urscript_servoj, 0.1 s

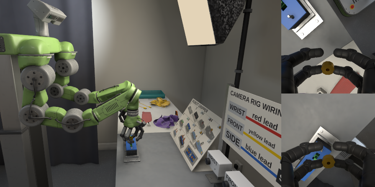R joints -7 -12 74 57 75 -165 -138, 494 -144 121, 0 0 -100, -76 -65 0, 16, tips 18 -16 131, 18 16 131, -18 17 130, -18 -16 130. L joints -7 -26 89 47 55 -142 25, 471 147 95, 0 0 -100, -79 62 0, 16, tips 18 16 131, 18 -16 130, -18 -17 130, -18 16 130. Torso joints 706. Base. Camera 462 -1025 604, 8 97 -25, 100 -8 2
servoj([-0.1304, -0.2145, 1.2880, 0.9952, 1.3099, -2.8772, -2.4132]) # right
rq_move(223) # right
set_thumb([0.018, -0.016, 0.131]) # right
set_index([0.018, 0.016, 0.131]) # right
set_middle([-0.018, 0.017, 0.130]) # right
set_ring([-0.018, -0.016, 0.130]) # right
servoj([-0.1298, -0.4538, 1.5498, 0.8252, 0.9610, -2.4742, 0.4293]) # left
rq_move(223) # left
set_thumb([0.018, 0.016, 0.131]) # left
set_index([0.018, -0.016, 0.130]) # left
set_middle([-0.018, -0.017, 0.130]) # left
set_ring([-0.018, 0.016, 0.130]) # left
set_torso([0.706])
set_base([0.000, 0.000, 0.0000])

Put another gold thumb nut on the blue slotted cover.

servoj([-0.1296, -0.2136, 1.2873, 0.9948, 1.3103, -2.8772, -2.4139]) # right
rq_move(224) # right
set_middle([-0.018, 0.004, 0.124]) # right
set_ring([-0.018, -0.002, 0.124]) # right
servoj([-0.1307, -0.4527, 1.5496, 0.8245, 0.9606, -2.4744, 0.4301]) # left
rq_move(222) # left
set_index([0.018, -0.016, 0.131]) # left
set_middle([-0.018, -0.002, 0.122]) # left
set_ring([-0.018, 0.001, 0.121]) # left
set_base([0.001, -0.010, 0.0077])
